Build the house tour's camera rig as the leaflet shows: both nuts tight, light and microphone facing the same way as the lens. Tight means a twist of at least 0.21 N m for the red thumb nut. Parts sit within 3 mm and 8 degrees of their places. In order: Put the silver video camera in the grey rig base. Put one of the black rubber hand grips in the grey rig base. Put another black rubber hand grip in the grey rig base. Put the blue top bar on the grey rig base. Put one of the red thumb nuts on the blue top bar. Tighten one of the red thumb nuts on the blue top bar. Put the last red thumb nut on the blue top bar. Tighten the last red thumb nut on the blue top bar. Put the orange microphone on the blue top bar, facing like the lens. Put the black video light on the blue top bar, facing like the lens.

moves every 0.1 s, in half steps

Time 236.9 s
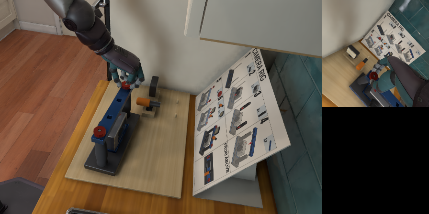C542 R486621403500600501600500503021t513529624i523565625m506565625r490542556l478542551e405499394

hold
hold
hold
hold
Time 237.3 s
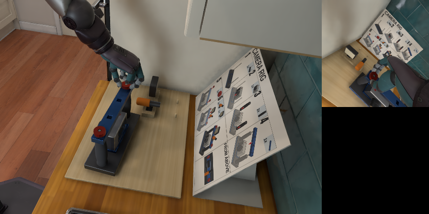C542 R486621403500600500600500500021t513529624i523565625m507565625r490542556l478542551e403500399

R496498498500520500500t507518494m499490496
R496500498501538502500
R496500498500556500500
R497498499500566500500
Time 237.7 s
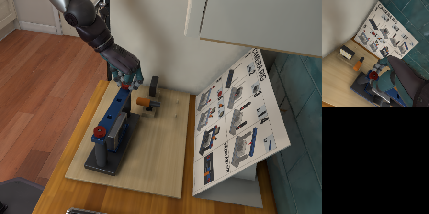C542 R486621403499600501598501482021t515529624i523566625m506565625r490542556l478542551e399505412

R498496501499572498500
R498494501499572498500e428664677
R499492503499554498500
hold
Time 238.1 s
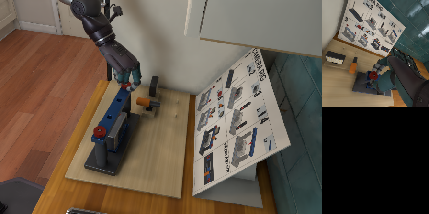C542 R486621403500600501587501450021t514530623i524566625m506565625r490542556l478542551e388525439

R499494498499516498500
hold
hold
hold
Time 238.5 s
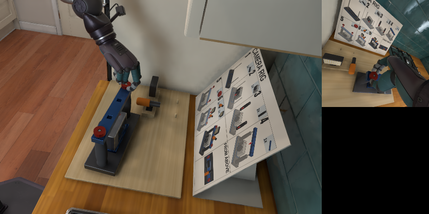C542 R486621403500600500585500447020t515530623i523565625m506566625r490542556l478542551e386530443

R499496498500500500500t504513496i499494498m500492497
Rt501504499i500498499m500497499
R499496498500498500500t500499500i500501500m500501500
R499496498500496500500t500497500i500504500m500503500
R496498498500484500500t501496500i500506500m500505500
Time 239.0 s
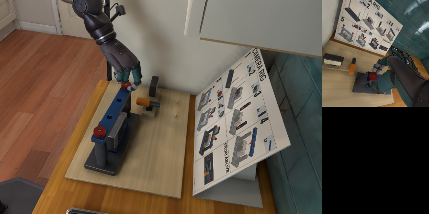C542 R486621403500600500585500448026t514526624i524568625m506568625r490542556l478542551e387529443

R496500498500470500500t501493500i500506500m500507500r500500503l500499502
R497500495500456500500m500505500r500499504l501498506
R497500495500444500500r500498507l500499504
R498500497500440500500r500500504
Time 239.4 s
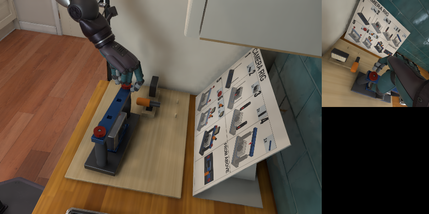C542 R486621403500600500593501464037t515521624i524573625m506573625r490541561l479540556e391517432

R496498498500438500500t500500501r500501503l500500502
R498494501501438497500r500500502
R498490501501444497500r500500502
R501486502502458496500l500500502
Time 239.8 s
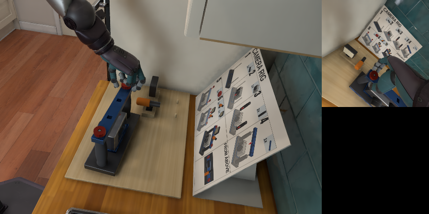C542 R486622402499600500600501499037t515520625i524573625m506574625r490541564l478540558e402502404

Rr500499501
Rr500499501
Rr500499501l501499501
hold
